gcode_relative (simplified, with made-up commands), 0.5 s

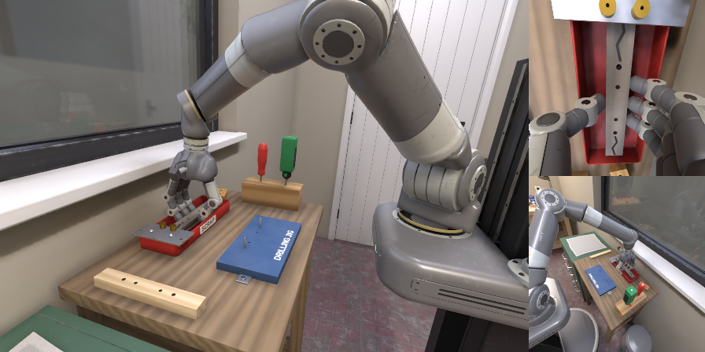R 615 46 886, 7 -1 -100, 100 0 7, 27, tips 0 -26 175, 30 24 178, 0 24 178, -30 24 178. Camera 242 616 1200, 29 -91 -29, -95 -32 5

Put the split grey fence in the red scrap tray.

G91 G1 X-0.6 Y-0.4 Z1.4 A-0.1 B0.5 C0.0 S31.1
M100 (thumb) 0.0 -1.2 0.1
M100 (index) 0.0 1.3 0.1
M100 (middle) 0.0 1.3 0.0
M100 (ring) 0.0 1.3 0.0
